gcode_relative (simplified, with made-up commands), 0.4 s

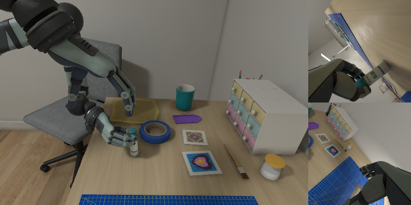R 502 -43 1035, 0 0 -100, 100 0 0, 81, tips 13 -10 103, 18 89 104, 3 90 105, -11 90 102. L 541 149 809, 94 13 -30, -12 99 5, 19, tips 12 -22 105, 18 -54 105, 4 -54 105, -10 -53 102. Camera 577 -349 1208, 5 88 -48, 100 -3 5

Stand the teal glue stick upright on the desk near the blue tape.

T2 G91 G1 X-0.3 Y0.6 Z-1.3 A0.0 B0.0 C0.0 S4.9
T2 M100 (thumb) 1.2 -0.1 0.0
